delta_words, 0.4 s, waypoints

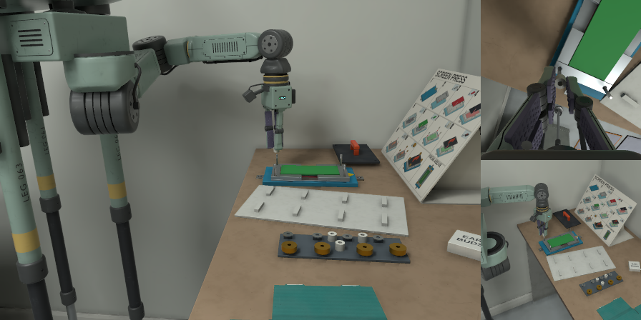R 84 255 983, 0 100 0, 28 0 -96, 13. Base. Camera 339, -1 29 96, 100 4 0

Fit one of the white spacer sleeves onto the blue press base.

R down 3 away 2 tipaway 0 close 5 B500500500
